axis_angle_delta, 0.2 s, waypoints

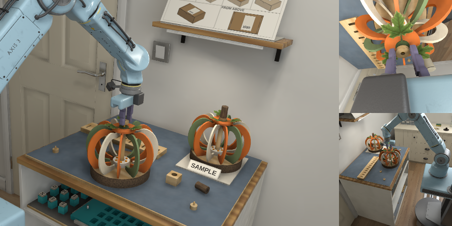R 586 -107 208, 0 0 -100, -100 -3 0, 28. Base. Camera -264 -664 610, 85 41 -34, 47 -87 12

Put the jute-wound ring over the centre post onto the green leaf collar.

position: -0.1 0.0 -1.1; rotation: 0.18 0.97 -0.14 0.1; gripper: 2.3
base: 0.0 0.0 0.0
